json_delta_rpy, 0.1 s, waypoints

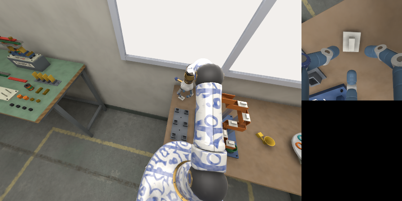R 634 51 63, 3 -3 -100, 57 -82 4, 47, tips 0 -31 147, 28 16 147, -27 15 146. Base. Camera 10 168 815, 55 13 -82, 24 -97 0

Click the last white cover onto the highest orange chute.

{"arm": {"position": {"x": -0.4, "y": 0.0, "z": -2.6}, "rotation": {"roll": 0.8, "pitch": 1.5, "yaw": -5.2}, "grip": 0.32, "thumb": {"thumb_x": 0.0, "thumb_y": -0.2, "thumb_z": 0.1}, "index": {"index_x": -0.5, "index_y": -0.4, "index_z": -0.7}, "middle": {"middle_x": -0.3, "middle_y": 0.1, "middle_z": 0.1}}, "base": {"forward": 0.3, "left": -0.3, "turn_left": 0.0}}
